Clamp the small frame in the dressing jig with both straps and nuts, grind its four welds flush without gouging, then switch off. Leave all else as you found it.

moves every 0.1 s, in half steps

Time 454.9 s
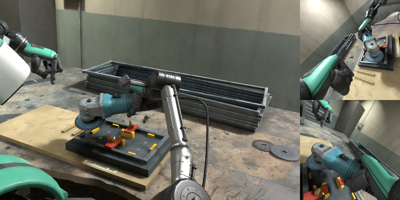C519 R491583459475593526473467591021t522529622i519571624m504558622r488564620l473569609e517584352 L421567479523597508408524470000t521456580i518455624m506456574r490460566l477462560e319560436

hold
hold
hold
hold
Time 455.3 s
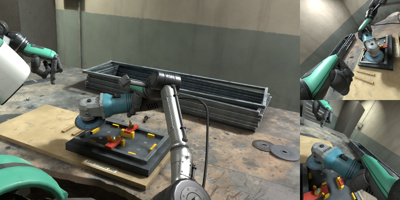C519 R491583459475593526473467591021t522529622i519571624m504558622r488564620l473569609e517584352 L421567479523597508408524470000t521456580i518455624m506456574r490460566l477462560e319560436

hold
Rt501535484l501498500
hold
hold
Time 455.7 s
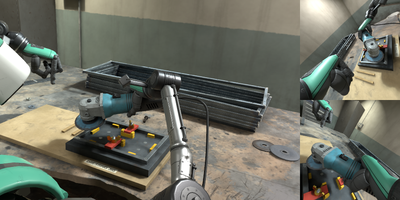C519 R491583459475593526473467591021t522529622i519571624m504558622r488564620l473568609e517584352 L421567479523597508408524470000t521456580i518455624m506456574r490460566l477462560e319560436

hold
hold
hold
hold
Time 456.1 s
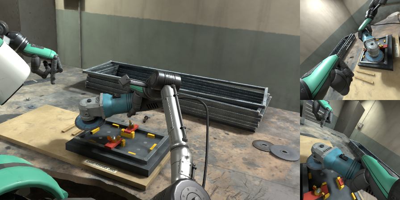C519 R491583459475593526473467591021t522529622i519571624m504558622r488564620l473568609e517584352 L421567479523597508408524470000t521456580i518455624m506456574r490460566l477462560e319560436

hold
hold
hold
hold
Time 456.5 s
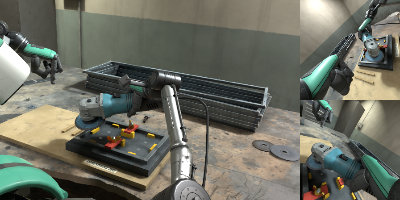C519 R491583459475593526473467591021t522529622i519571624m504558622r488564620l473568609e517584352 L421567479523597508408524470000t521456580i518455624m506456574r490460566l477462560e319560436

hold
Rl499499500
hold
hold
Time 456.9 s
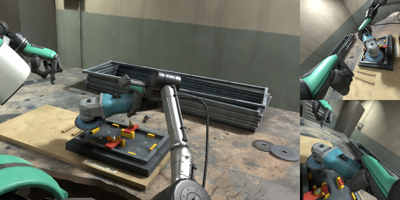C519 R491583459475593526473467591021t522529622i519571624m504558622r488564620l473568609e517584352 L421567479523597508408524470000t521456580i518455624m506456574r490460566l477462560e319560436

hold
hold
hold
hold
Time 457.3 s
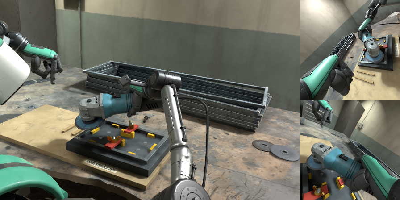C519 R491583459475593526473467591021t522529622i519571624m504558622r488564620l472568609e517584352 L421567479523597508408524470000t521456580i518455624m506456574r490460566l477462560e319560436

hold
hold
hold
hold
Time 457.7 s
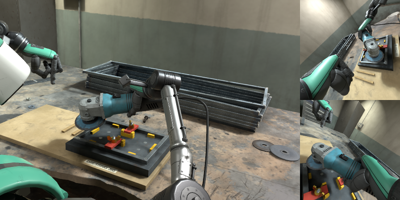C519 R491583459475593526473467591021t522529622i519571624m504558622r488564620l472568609e517584352 L421567479523597508408524470000t521456580i518455624m506456574r490460566l477462560e319560436

hold
hold
hold
hold
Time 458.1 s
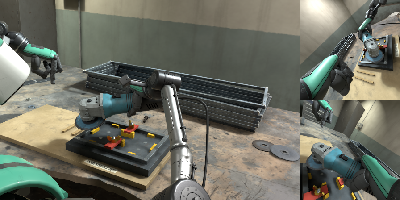C519 R491583459475593526473467591021t522529622i519571624m504558622r488564620l472568609e517584352 L421567479523597508408524470000t521456580i518455624m506456574r490460566l477462560e319560436

hold
hold
Rl501499500
hold
